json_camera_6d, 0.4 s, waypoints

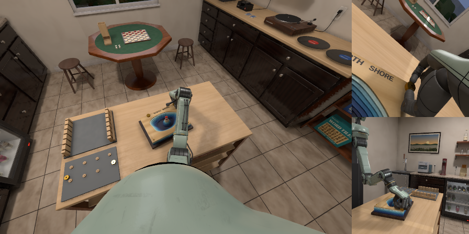R -7 -93 980, 5 53 85, -37 -78 51, 8, tips 23 37 128, 24 75 131, 8 54 76, -13 52 68. Base. Camera 796, 0 -59 -81
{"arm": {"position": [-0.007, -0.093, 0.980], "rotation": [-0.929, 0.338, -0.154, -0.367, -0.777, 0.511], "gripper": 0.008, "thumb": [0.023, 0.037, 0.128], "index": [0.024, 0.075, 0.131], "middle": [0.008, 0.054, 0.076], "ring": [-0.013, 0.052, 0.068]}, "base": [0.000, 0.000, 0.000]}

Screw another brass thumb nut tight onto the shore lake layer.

{"arm": {"position": [-0.008, -0.090, 0.980], "rotation": [-0.988, -0.133, 0.076, 0.153, -0.822, 0.548], "gripper": 0.000, "thumb": [0.023, 0.043, 0.126], "index": [0.026, 0.066, 0.127], "middle": [0.008, 0.055, 0.076], "ring": [-0.013, 0.052, 0.068]}, "base": [0.000, 0.000, 0.000]}
